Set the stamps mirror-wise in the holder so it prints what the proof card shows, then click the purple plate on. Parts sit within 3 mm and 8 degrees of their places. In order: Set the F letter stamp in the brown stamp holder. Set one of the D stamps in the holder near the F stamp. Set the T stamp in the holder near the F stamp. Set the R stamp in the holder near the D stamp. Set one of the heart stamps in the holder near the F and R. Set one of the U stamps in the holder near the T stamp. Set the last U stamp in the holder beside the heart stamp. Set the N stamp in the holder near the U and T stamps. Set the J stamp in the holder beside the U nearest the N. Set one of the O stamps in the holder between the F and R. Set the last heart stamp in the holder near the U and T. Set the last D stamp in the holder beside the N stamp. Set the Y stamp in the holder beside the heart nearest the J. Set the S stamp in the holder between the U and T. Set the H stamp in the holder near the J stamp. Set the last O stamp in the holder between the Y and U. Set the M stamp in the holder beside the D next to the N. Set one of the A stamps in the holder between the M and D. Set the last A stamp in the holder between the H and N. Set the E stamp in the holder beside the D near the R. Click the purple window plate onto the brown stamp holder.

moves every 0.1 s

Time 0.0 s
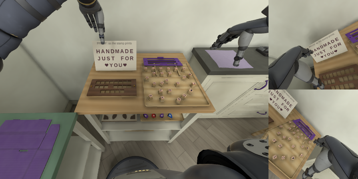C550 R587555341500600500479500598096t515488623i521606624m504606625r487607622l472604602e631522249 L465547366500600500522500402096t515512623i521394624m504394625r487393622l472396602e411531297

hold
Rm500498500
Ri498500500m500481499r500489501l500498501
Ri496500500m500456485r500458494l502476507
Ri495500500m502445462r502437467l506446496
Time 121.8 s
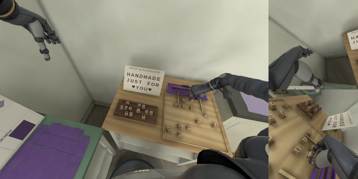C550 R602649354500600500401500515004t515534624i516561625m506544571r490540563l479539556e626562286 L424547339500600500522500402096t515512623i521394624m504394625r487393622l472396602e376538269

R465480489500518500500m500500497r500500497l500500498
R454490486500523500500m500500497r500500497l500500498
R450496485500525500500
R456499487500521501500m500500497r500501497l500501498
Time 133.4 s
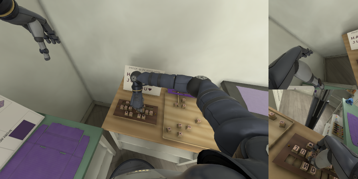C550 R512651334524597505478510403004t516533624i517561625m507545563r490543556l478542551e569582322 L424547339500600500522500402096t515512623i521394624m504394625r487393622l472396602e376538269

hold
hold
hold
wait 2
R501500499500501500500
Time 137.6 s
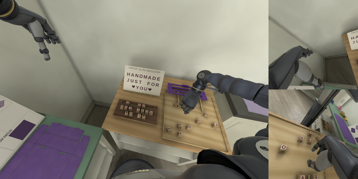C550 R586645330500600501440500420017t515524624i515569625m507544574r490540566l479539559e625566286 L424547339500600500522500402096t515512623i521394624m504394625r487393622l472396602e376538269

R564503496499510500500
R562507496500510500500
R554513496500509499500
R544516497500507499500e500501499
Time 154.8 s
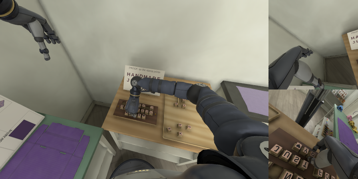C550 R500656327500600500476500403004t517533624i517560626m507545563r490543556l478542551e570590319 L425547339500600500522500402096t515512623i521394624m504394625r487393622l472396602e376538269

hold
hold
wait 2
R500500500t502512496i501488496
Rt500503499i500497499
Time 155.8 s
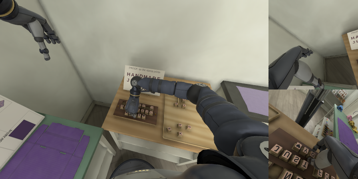C550 R500656327500600500476500403010t516529625i516563626m507545563r490543556l478542551e570589319 L424547339500600500522500402096t515512623i521394624m504394625r487393622l472396602e376538269

R500495500i499505500m500499505r500497503l501498503
R501490499t499498500m500499506r500498506l501497504
R504481498500499500500t499497500i499503500m500500506r500500504l500499504
R509474496500498500500m500500502r500500503l500500503
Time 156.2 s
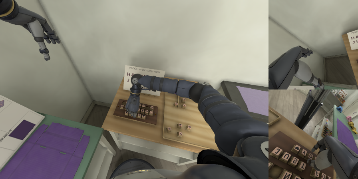C550 R502649326500600500477500403016t515525625i515569626m507544569r490541561l478540556e572588319 L425547339500600500522500402096t515512623i521394624m504394625r487393622l472396602e376538269

R523478490500494500500m500500502r500500502l500500503
R539487483500490500500m500500502r500500502
R553495476500487500500r500500502e543490487
R563499472499485500500m500500502r500500502l501500501e549488481
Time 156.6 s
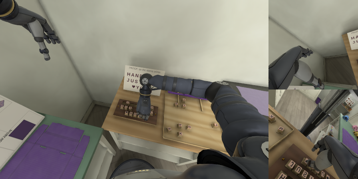C550 R520644318500600501493501400018t515524625i515570626m507544571r490541564l478539558e586584316 L425547339500600500522500402096t515512623i521394624m504394625r487393622l472396602e376538269

R567504470499484500500m500500502l501500501e551488475
R566508470499484499500m500500502r500500502
R558513474499485499500m500500502r500499501
R546516480499488499500
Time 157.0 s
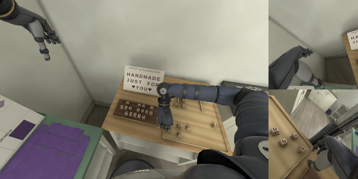C550 R546649307500600500515500401018t515524625i515570626m507543573r490540566l479539559e606579305 L424547339500600500522500402096t515512623i521394624m504394625r487393622l472396602e376539269

R529513487500493499500
R514508494500497500500
R505504498
hold
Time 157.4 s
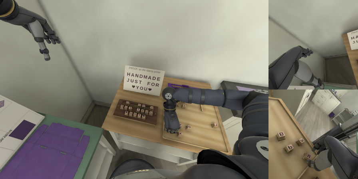C550 R552652304499600500520500402018t515524625i515570626m507543574r490540566l479539559e611578300 L424547339500600500522500402096t515512623i521394624m504394625r487393622l472396602e376538269

hold
R501504500500499499500t500501500i500498500
R501509500t500506499i501493499
R501512500t500503500i500497500
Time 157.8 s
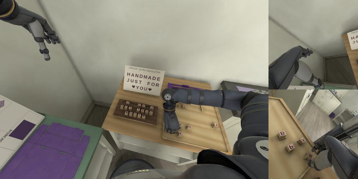C550 R553654304501600500520500402013t515527624i516566625m507543574r490540566l479539559e611579300 L424547339500600500522500402096t515512623i521394624m504394625r487393622l472396602e376538269

R500512500t500506499i500494499
R500510499t500502500i500498500
R500507499t500504500i500495500
R500504500
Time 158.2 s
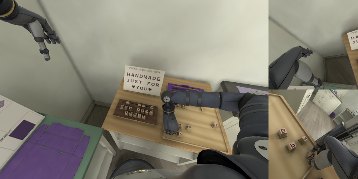C550 R553658304500600500520500402007t515531624i515562626m507543574r490540566l479539559e610581300 L425547339500600500522500402096t515512623i521394624m504394625r487393622l472396602e376538269

Rt499503500i500495500
Rt500502499
R500499500t501509497i502491497m500500498r500500498l500500499
R500496500t502515495i503486494m500500497r500500497l500500497
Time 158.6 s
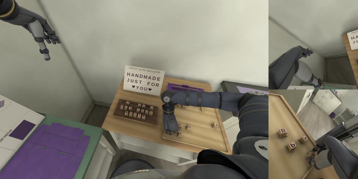C550 R553658304500600500520500402005t515531624i516560625m507544573r490540565l479539559e610581300 L425547339500600500522500402096t515512623i521394624m504394625r487393622l472396602e376538269

R500491500t502517495i503485494m500500497r500500497
R498480501i502484494m500500497r500500497l501501497
R495471504500501500500m500500497r500500497
R486471511500504500500m500500497r500500497l501501498
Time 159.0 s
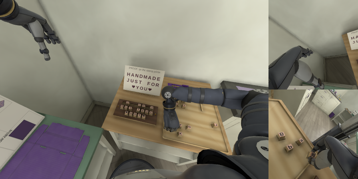C550 R552650305500600500520500402004t515532624i516560625m507544569r490540561l479540555e611578301 L424547339500600500522500402096t515512623i521394624m504394625r487393622l472396602e376538269

R475477520500506500500m500500497r500500497l500500498e484496518
R463487529500508500500
R455495536500510499500m500500497r500501497l500500498
R452499538501511497500
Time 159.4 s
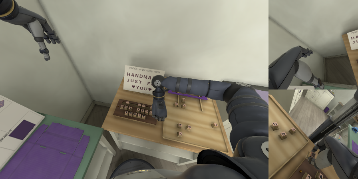C550 R535644319502600500506500400004t515532624i516560625m507544566r490540558l479540553e600579310 L424547339500600500522500402096t515512623i521394624m504394625r487393622l472396602e376538269

R451500538503512495500m500500497l500501498
R450501538504512493500
R450500538504511492500m500501498r500501499l500501499
R452500536504511492500e441496519
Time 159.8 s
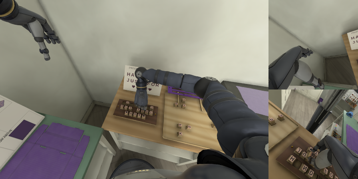C550 R513644335513599503489505401005t515532624i516560625m507545563r490541556l478542551e576582321 L425547339500600500522500402096t515512623i521394624m504394625r487393622l472396602e376538269

R456501534504511493500
R466504527503508493500r499502499
R477508518503505494500
R489513509502503496500
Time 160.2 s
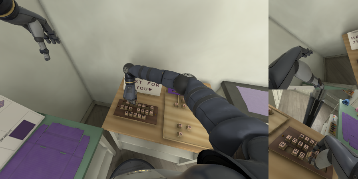C550 R500646345523597505479510403005t515532624i516560625m507545563r490543556l478542551e554580325 L425547339500600500522500402096t515512623i521394624m504394625r487393622l472396602e376538269

R497516503501501498500
R500514501501500499500
R500508501
R500504500
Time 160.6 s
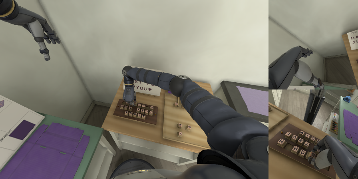C550 R500651346525597505478511403005t515532624i516560625m507545563r490543556l478542551e550582324 L425547339500600500522500402096t515512623i521394624m504394625r487393622l472396602e376538269

hold
hold
hold
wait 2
R501501500500501500500
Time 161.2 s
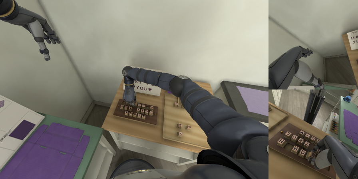C550 R500651346524597505478511403005t515532624i516560625m507545563r490543556l478542551e550583324 L424547339500600500522500402096t515512623i521394624m504394625r487393622l472396602e376538269

R502503500500502500500
R502505500
R501505500
R499504499
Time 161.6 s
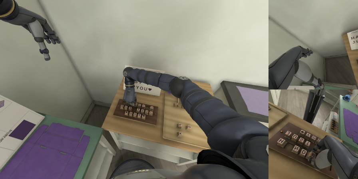C550 R501653346525597505477511403005t515532624i516560625m507545563r490543556l478542551e550584323 L424547339500600500522500402096t515512623i521394624m504394625r487393622l472396602e376538269

R497502499
R498502500500500501500
R500502500500500503500
R503503501499499507500
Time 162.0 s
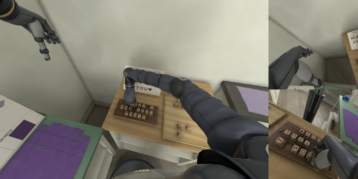C550 R500654346521598505477510403005t515532624i516560625m507545563r490543556l478542551e550584323 L425547339500600500522500402096t515512623i521394624m504394625r487393622l472396602e376538269

R505504501497499512500
R506505501497499515500
R506505501497500515500
R504502501498500510500
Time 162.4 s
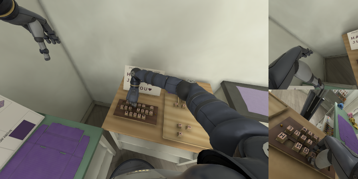C550 R502656346501600500476501403005t515532624i516560625m507545563r490543556l478542551e558587322 L424547339500600500522500402096t515512623i521394624m504394625r487393622l472396602e376538269

hold
hold
Rt502512496i502489496
Rt501504499i501496499
Rt500499500i500501500
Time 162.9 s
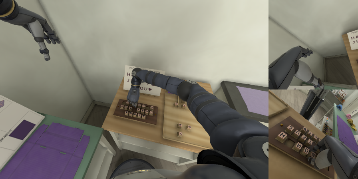C550 R502656346500600500476500403006t516532624i516561625m507545563r490543556l478542551e559588321 L425547339500600500522500402096t515512623i521394624m504394625r487393622l472396602e376538269

Rt500498500i500502500
R500499500t500497500i500503500
R500498500t500497500i500503500
R500494500m500500501e503494503
R501490500t500497500i500504500m500499505r500499502l500499501
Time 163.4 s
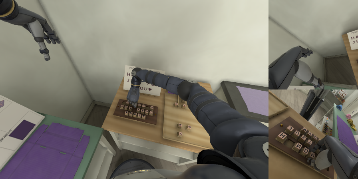C550 R502655346500600500477500403011t515528624i516564625m507545563r490543556l478542551e560586322 L424547339500600500522500402096t515512623i521394624m504394625r487393622l472396602e376538269

R503481500t500496500i500505500m500498507r500498506l501498505
R509474499i499504500m499498507r500498505l500498504
R523478499m499500506r500499507l500500504
R539487499m500500502l501499504
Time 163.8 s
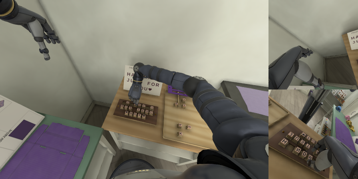C550 R507646346500600500477500403016t515524624i515569625m506543571r490541562l478540555e567583323 L425547339500600500522500402096t515512623i521394624m504394625r487393622l472396602e376538269

R555495499500501500500m500500502r500499504l501499504
R567499499m500500502r500500502e551492486
R572500499499501500500r500500501e551489483
R572499499499501500500
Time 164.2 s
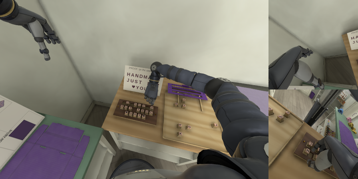C550 R533645346500600500475500403017t515524624i515570625m506543573r490540566l479539559e588579317 L424547339500600500522500402096t515512623i521394624m504394625r487393622l472396602e376538269

R572500499m500501501
R572500499500501499500
R572504499
R570507499500501500500e526490482
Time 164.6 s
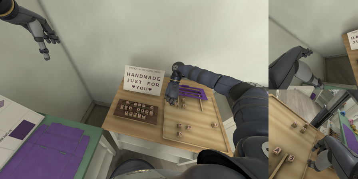C550 R565645346500600500474500403017t515524624i515569625m506543574r490540566l479539559e606576307 L424547339500600500522500402096t515512623i521394624m504394625r487393622l472396602e376538269

R561512499
R549515500500501499500
R530513500
R514508500
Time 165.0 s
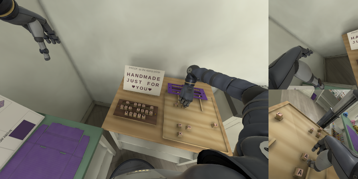C550 R586651346500600500473500404017t515524624i515569625m506543574r490540566l479539559e611575302 L424547339500600500522500402096t515512623i521394624m504394625r487393622l472396602e376538269

R505503500
hold
hold
hold
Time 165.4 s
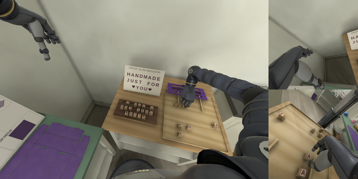C550 R588651346500600500473500404017t515524624i515569625m506543574r490540566l479539559e611575302 L424547339500600500522500402096t515512623i521394624m504394625r487393622l472396602e376538269

R500505500t500503500i500497500
R499510500t500504499i501496499
R499512500t500502500i500498500
R500513500t500503499i500496499m500500499
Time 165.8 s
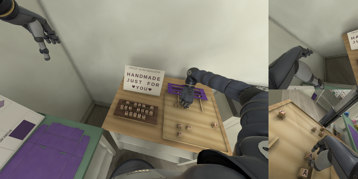C550 R587655346500600500473500404013t515527624i515567625m506543574r490540566l479539559e610576302 L424547339500600500522500402096t515512623i521394624m504394625r487393622l472396602e376538269

R500511500t500500501i500499501m499500500
R500508500t500502501i500497501
Rt500502501i500497501m500500501
Rt499504500i500494500
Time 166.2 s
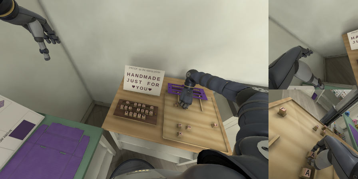C550 R588658346500600500473500404009t516529625i516563626m506543574r490540566l479539559e609578303 L424547339500600500522500402096t515512623i521394624m504394625r487393622l472396602e376538269

Rt499505500i500493500
Rt500505500i501493500
R500496500t501504499i501494498m500500499
R499491500t501511496i502488495m500500497r500500498l500501498
